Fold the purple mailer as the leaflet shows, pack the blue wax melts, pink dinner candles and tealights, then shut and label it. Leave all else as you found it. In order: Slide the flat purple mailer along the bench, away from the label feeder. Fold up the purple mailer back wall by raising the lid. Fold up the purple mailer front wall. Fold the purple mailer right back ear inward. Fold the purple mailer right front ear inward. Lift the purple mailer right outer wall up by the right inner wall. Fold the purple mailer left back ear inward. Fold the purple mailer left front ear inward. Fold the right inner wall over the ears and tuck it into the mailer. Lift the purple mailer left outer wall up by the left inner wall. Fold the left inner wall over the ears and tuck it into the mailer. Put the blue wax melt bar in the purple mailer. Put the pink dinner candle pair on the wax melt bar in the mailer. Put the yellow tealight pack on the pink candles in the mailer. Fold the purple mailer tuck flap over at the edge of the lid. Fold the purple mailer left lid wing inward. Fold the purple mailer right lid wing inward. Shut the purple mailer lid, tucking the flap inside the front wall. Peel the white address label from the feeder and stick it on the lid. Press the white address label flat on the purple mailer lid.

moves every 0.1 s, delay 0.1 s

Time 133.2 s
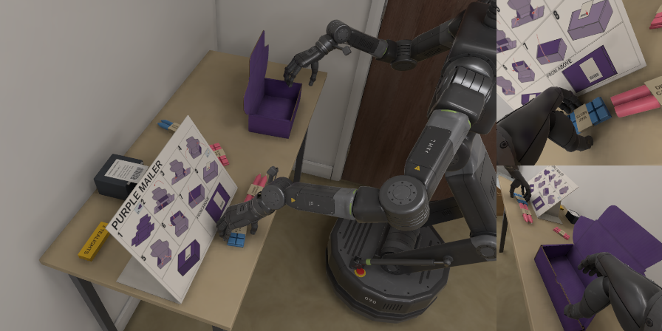C546 R546709563482598488409479464076t515501624i521592625m504592625r487593621l472594607e646696592 L491740419500600500600500492061t515492625i521415626m504418625r488417621l474418611e582665385

Lt500496500i500504500m500505500r500505500l499492498
Lt500496500i500504500m500505500r499505500
Lt500495500i500505500m500505500r499505500
Lm500505500r500505500
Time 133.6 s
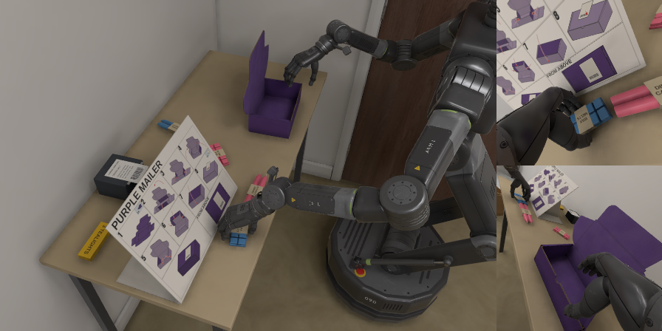C546 R546709563482598488409479464076t515501624i521592625m504592625r487593621l472594607e646696592 L491740419500600500600500492051t515487625i521419626m504424625r487423622l473410609e582665385

Lt500496500i500505500m500505500r500505500
Lt500501500i500505500m501500500r500505500
Li500506500m500499500r500499500
Li500506500r500499500
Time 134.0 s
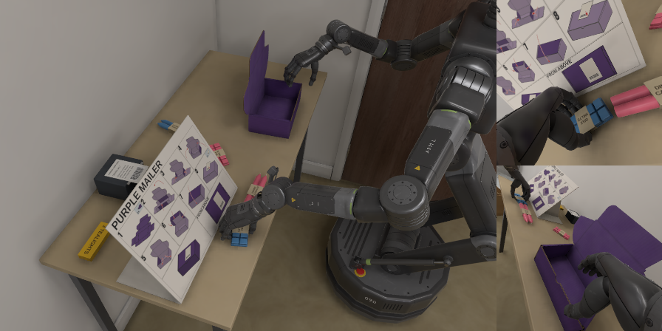C546 R546709563482598488409479464076t515501624i521592625m504592625r487593621l472594607e646696592 L491740419500600500600500492048t516487625i521424626m504425625r487427622l473410609e582665385

Li500506500
Li500502500
Lt500492499i500503499m500502499r500501500
Lt500486498i500506498m500504499r500502500
Lt501482498i500509498m500505499
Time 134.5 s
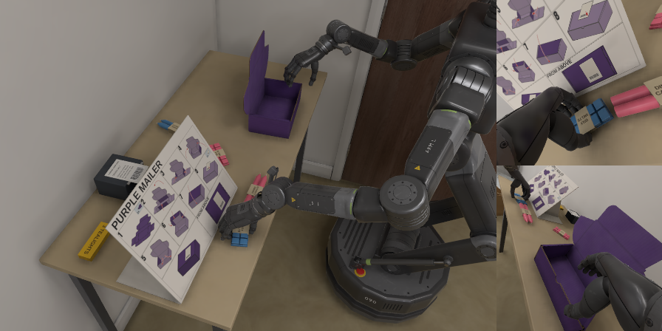C546 R546709563482598488409479464076t515501624i521592625m504592625r487593621l472594607e646696592 L491740419500600500600500492045t515486624i521427625m504426625r487426622l473410609e582665385

R501499504 L501497500t501484498r500503499
R503500523502497498500e499493508 L501488500t501484498i500511498m500505499
R505500546504493495500e499485517 L501477501
R507500562505491494500 L500469501
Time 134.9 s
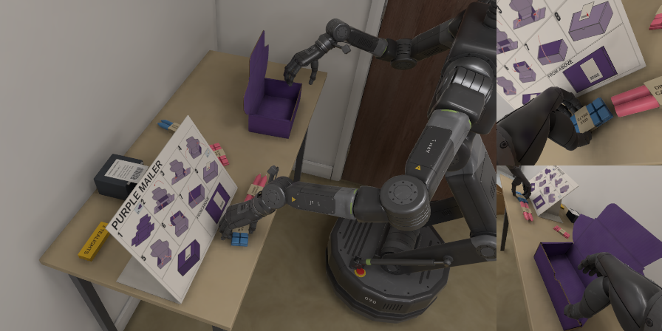C546 R546709570486598490410483460076t515501624i521592625m504592625r487593621l472594607e646693595 L491737419500600500600500492043t516485624i521427625m504427625r487427621l473410609e582662384

R508500565505491494500 L501466504
R508500563505491494500 L506460517
R507500563506491494500 L510452533
R507500563506491494500 L513452546500501500500
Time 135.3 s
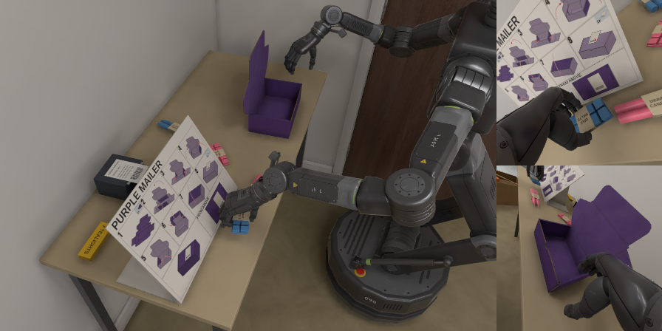C546 R549710595494600495414493449076t515501624i521592625m504592625r487593621l472594607e645684603 L493722425500600500600500492043t516485624i521427625m504427625r487427621l473410609e582655382

R507501560505492494500 L513458553500502500500
R506500541504494496500 L512473560500503500500
L510486565500503500500
L507496570
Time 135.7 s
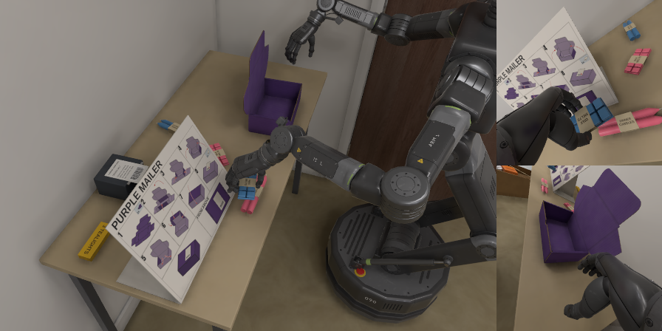C546 R551710611500600500419500442076t515501624i521592625m504592625r487593621l472594607e641677606 L497711446500600499599500489043t516485624i521427625m504427625r487427621l473410609e578662387

L505498571500502500500
R501499500 L508498571500503500500
L513498570500503500500
L518498569500503500500e481521547
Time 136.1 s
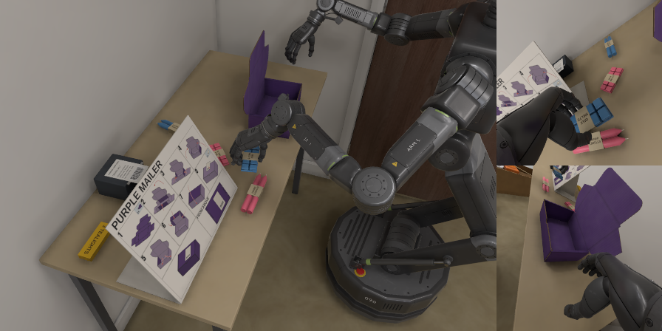C546 R551710611500600500419500442076t515501624i521592625m504592625r487593621l472594607e641677606 L499711472500600499599500486043t516485624i521427625m504427625r487427621l473410609e569676405

L521499569
L525498566500502500500
L530499564501503500500
L534498560
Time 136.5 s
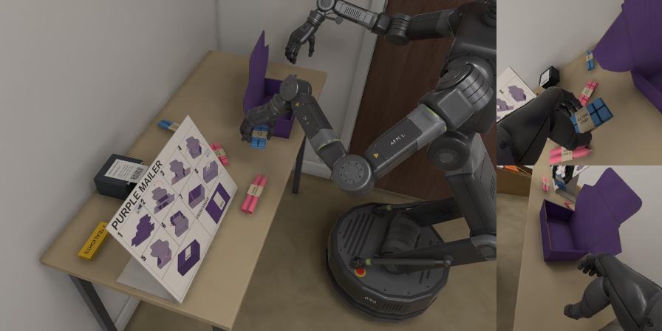C546 R551710611500600500419500442076t515501624i521592625m504592625r487593621l472594607e641677606 L508711498500600499599500483043t516485624i521427625m504427625r487427621l473410609e564683423

L537499558500503500500
L531499561e495508552
L523499565500503500500t499484498
L514499569
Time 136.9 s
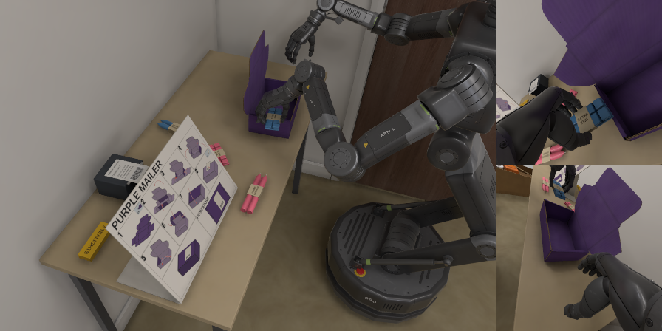C546 R551710611500600500419500442076t515501624i521592625m504592625r487593621l472594607e641677606 L519711521500600499598500480043t516485624i521427625m504427625r487427621l473410609e562686442

L511499569500503500500
L510501569500503500500
L510503566
L509513555501502500500
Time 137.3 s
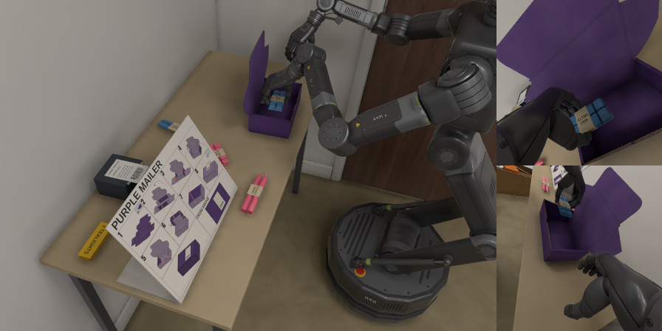C546 R551710611500600500419500442076t515501624i521592625m504592625r487593621l472594607e641677606 L523712547500600499597499476043t515486624i521428625m504427625r487427621l473410609e563685467

L507524541e510498534
L504539521e511506516
L501548507e511512504
L500548498e512514498
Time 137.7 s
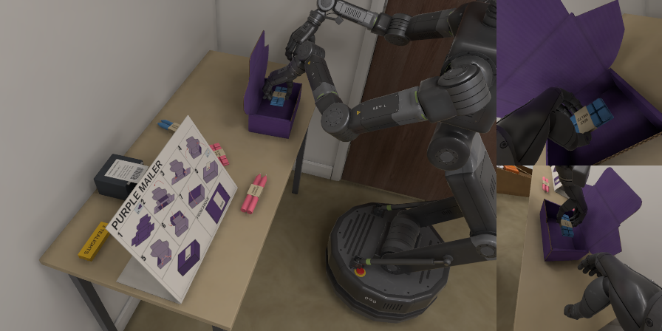C546 R551710612500600500419500442076t515501624i521592625m504592625r487593621l472594607e641677606 L525724559500600499597499475043t515486624i521428625m504427625r487427621l473410609e567686476

L500542497e510512499
L500530498
L500521499
L500511499
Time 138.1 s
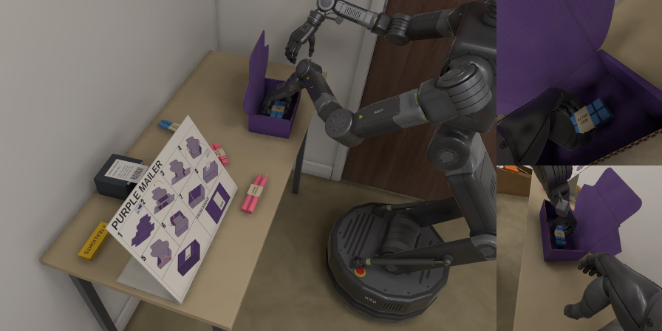C546 R551710611500600500419500442076t515501624i521592625m504592625r487593621l472594607e641677606 L525738558500600499597500475043t515486624i521428625m504427625r487427621l473410609e571689475

Lt501483497r501501500
hold
hold
hold
hold
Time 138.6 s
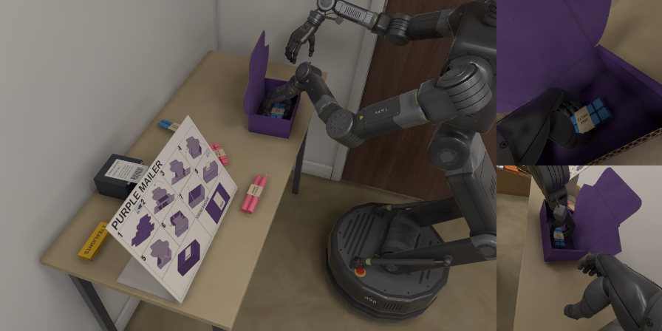C546 R551710611500600500419500442076t515501624i521592625m504592625r487593621l472594607e641677606 L525739559500600500597500475043t515485624i521427625m504427625r488427621l473410609e571690475

R500498498 L500498497
hold
R500498497
hold
hold
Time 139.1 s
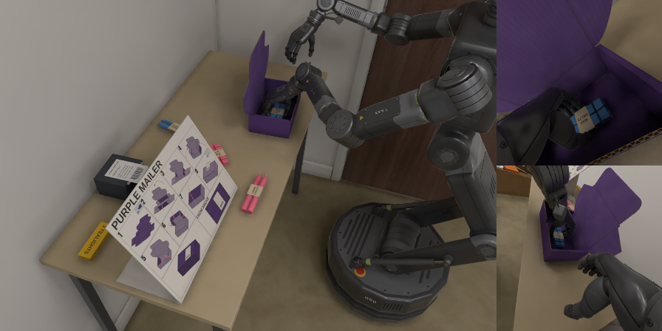C546 R551710611500600500419500442076t515501624i521592625m504592625r487593621l472594607e641677606 L525739558500600500597500475043t515485624i521427625m504427625r488427621l473410609e571690475

hold
Lt501492499i499505499m500502499r500501500
Lt499500500i500501500m500501500r500501500
Lt500501500i500499500m500499500r500499500l500499500
Lt500501500i500498500m500498500r500498500l500498499
Lt500501500i500497500m500497500r500497500l500497499
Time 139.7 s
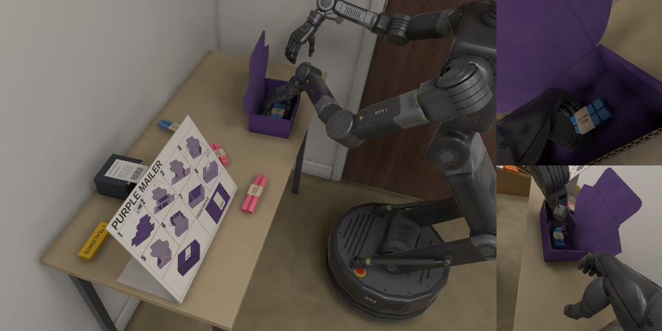C546 R551710611500600500419500442076t515501624i521592625m504592625r487593621l472594607e641677606 L525739558500600500597500475046t515488624i521426625m504426625r488426622l473410609e571690475

Lt500502500i500497500m500497500r500496500l500496499
Lt500507500i500490500m500490500r500489500l500493497
Lt500510500i500486500m500487500r500486500l500492497
Lt500507500l499493497
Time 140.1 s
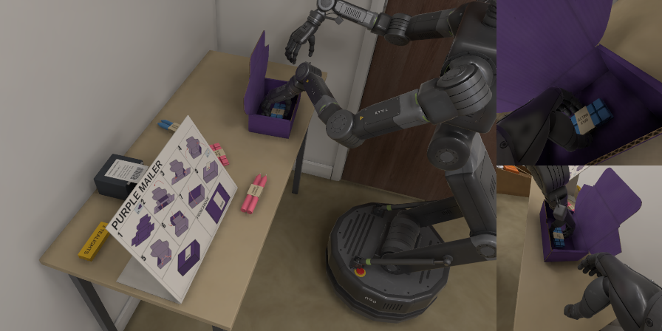C546 R551710611500600500419500442076t515501624i521592625m504592625r487593621l472594607e641677606 L525739558500600500597500475057t515492624i521419626m504419625r488418622l473407608e571690475

Lt500503500
Ll499499500
Ll500502501
Ll500503501
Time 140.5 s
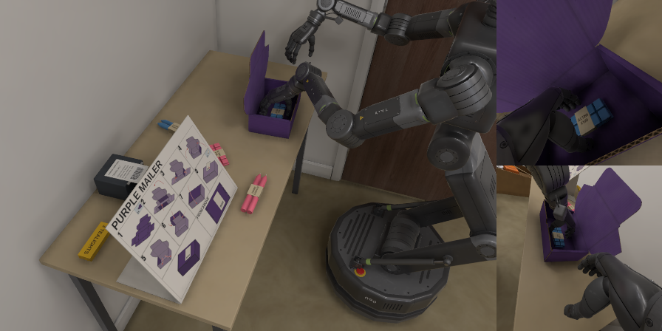C546 R551710611500600500419500442076t515501624i521592625m504592625r487593621l472594607e641677606 L525739558500600500597500475071t515497624i521410625m504411625r488410622l472402606e571690475

Ll500503501
L500489499l500503501
L500472499l500501501
L500457499l499500500
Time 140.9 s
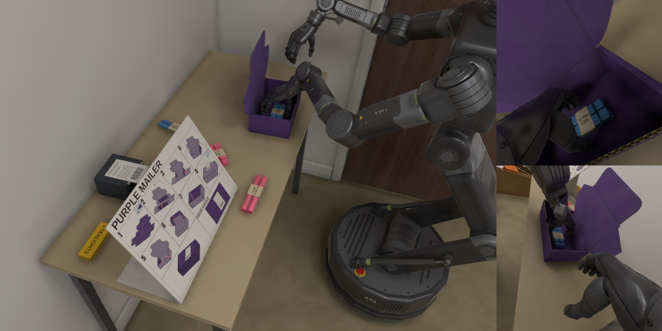C546 R551710611500600500419500442076t515501624i521592625m504592625r487593621l472594607e641677606 L525735558500600500597500475071t515497624i521410625m504411625r488410622l473409608e570689475

L501451499
L501451499
L500450499e487482504
L498460484e486488490
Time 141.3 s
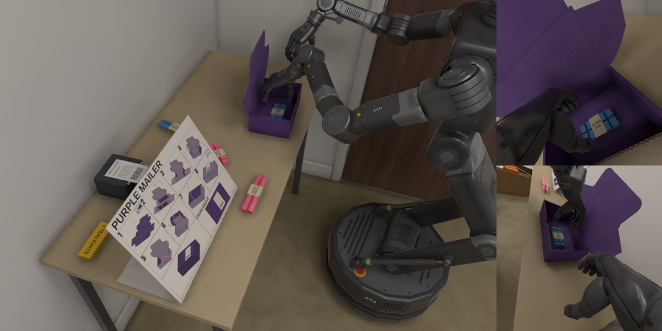C546 R551710611500600500419500442076t515501624i521592625m504592625r487593621l472594607e641677606 L525717558500600500597500475071t515497624i521410625m504411625r488410622l472408608e566684476

L495476459e486499465
L492491435500501500500m500499500
R500498498 L490497425
L490499424
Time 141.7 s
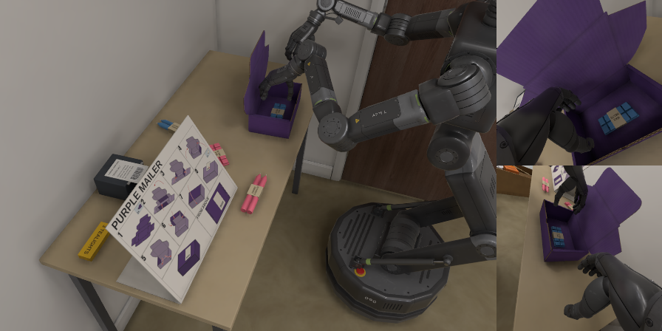C546 R551710611500600500419500442076t515501624i521592625m504592625r487593621l472594607e641677606 L522711539500600500597500474071t515497624i521410625m504410625r488410622l472408608e562686458

L490499426
L488500428499501500500e503496432
L483499430
L475499433
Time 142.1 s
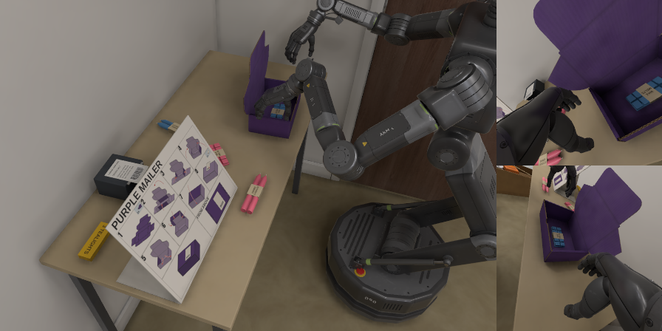C546 R551710611500600500419500442076t515501624i521592625m504592625r487593621l472594607e641677606 L517711512499600500596501474071t515497624i521410625m504410625r488410622l472408608e563685432

L467499436
L466499437500501500500
L470500434
L480506433500501500500
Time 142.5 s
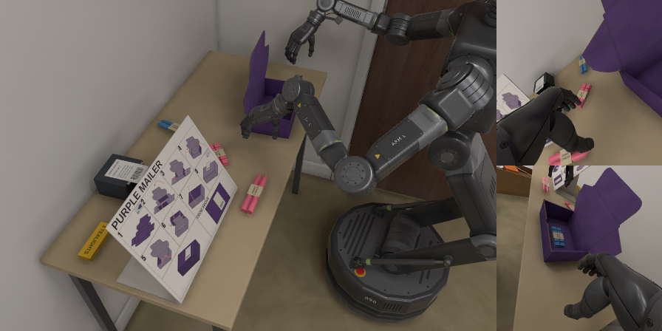C546 R551710611500600500419500442076t515501624i521592625m504592625r487593621l472594607e641677606 L505711487500600500596500473071t515497624i521410625m504410625r488410622l472408608e566679412

L491515435e521478449
L500527438e525477451
L506537441
L507534454
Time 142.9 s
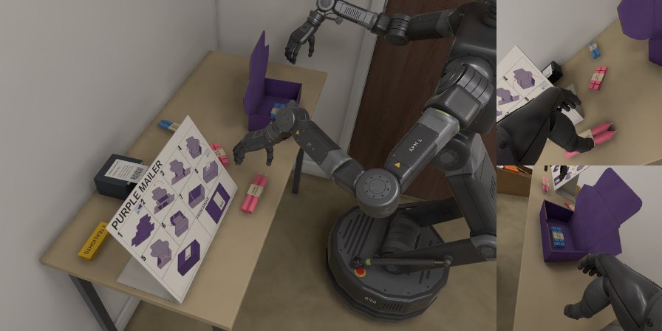C546 R551710611500600500419500442076t515501624i521592625m504592625r487593621l472594607e641677606 L503720463500600500596500472071t515497624i521410625m504410625r488410622l472408608e575671394

L505520474500501500500
hold
hold
hold
